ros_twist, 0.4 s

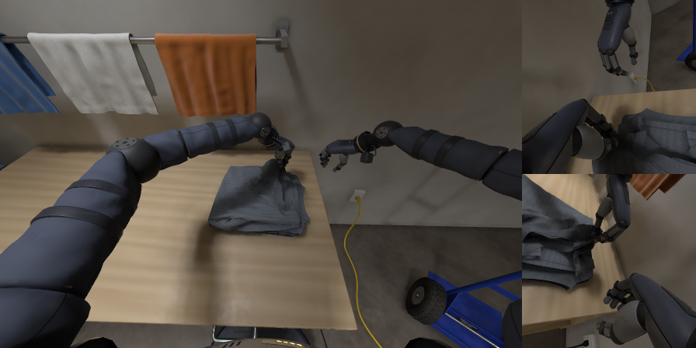R 626 -271 927, 9 -1 -100, 59 81 5, 27, tips 15 26 125, 21 68 125, 4 68 125, -13 68 122, -28 70 109. L 629 -84 937, -1 1 -100, -61 79 1, 0, tips 15 -39 125, 20 -54 126, 5 -52 127, -13 -47 122, -27 -49 109. Base. Head 0 46. Camera 131 0 1395, 70 0 -72, 0 -100 0

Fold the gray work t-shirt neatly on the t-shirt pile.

right_twist: {linear: {x: 0.000, y: 0.000, z: 0.000}, angular: {x: 0.00, y: 0.00, z: 0.00}}
right_gripper: {position: 0.027}
right_thumb: {thumb_x: 0.000, thumb_y: 0.000, thumb_z: 0.000}
right_index: {index_x: 0.000, index_y: 0.000, index_z: 0.000}
right_middle: {middle_x: 0.000, middle_y: 0.000, middle_z: 0.000}
right_ring: {ring_x: 0.000, ring_y: 0.000, ring_z: 0.000}
right_little: {little_x: 0.000, little_y: 0.000, little_z: 0.000}
left_twist: {linear: {x: 0.030, y: -0.054, z: -0.042}, angular: {x: 0.04, y: 0.03, z: 0.07}}
left_gripper: {position: 0.000}
left_thumb: {thumb_x: 0.000, thumb_y: 0.000, thumb_z: 0.000}
left_index: {index_x: 0.000, index_y: 0.000, index_z: 0.000}
left_middle: {middle_x: 0.000, middle_y: 0.000, middle_z: 0.000}
left_ring: {ring_x: 0.000, ring_y: 0.000, ring_z: 0.000}
left_little: {little_x: 0.000, little_y: 0.000, little_z: 0.000}
cmd_vel: {linear: {x: 0.000, y: 0.000}, angular: {z: 0.000}}
head: {pan: 0.00, tilt: 0.00}
